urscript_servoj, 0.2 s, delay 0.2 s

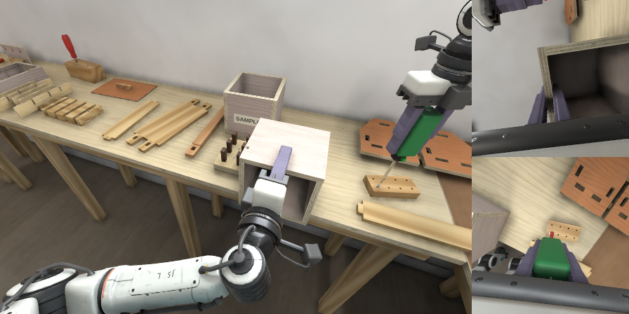R joints 112 50 -112 73 105 -90 20, 540 -379 165, 0 0 -100, 1 -100 0, 42. L joints 39 11 -79 110 -43 -67 -15, 514 -106 163, 93 -36 0, 0 0 -100, 12. Torso joints 371. Base. Head 0 43. Camera 152 0 495, 73 0 -68, 0 -100 0
servoj([1.9540, 0.8659, -1.9482, 1.2718, 1.8242, -1.5681, 0.3536]) # right
rq_move(172) # right
servoj([0.6791, 0.1894, -1.3783, 1.9127, -0.7456, -1.1750, -0.2566]) # left
rq_move(232) # left
set_torso([0.371])
set_base([0.000, 0.000, 0.0000])
set_head([0.0006, 0.7513])

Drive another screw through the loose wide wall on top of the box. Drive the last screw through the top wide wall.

servoj([1.9466, 0.8826, -1.9448, 1.2918, 1.8204, -1.5504, 0.3672]) # right
rq_move(192) # right
servoj([0.6790, 0.1892, -1.3776, 1.9088, -0.7262, -1.1780, -0.2647]) # left
rq_move(255) # left
set_head([0.0032, 0.7508])
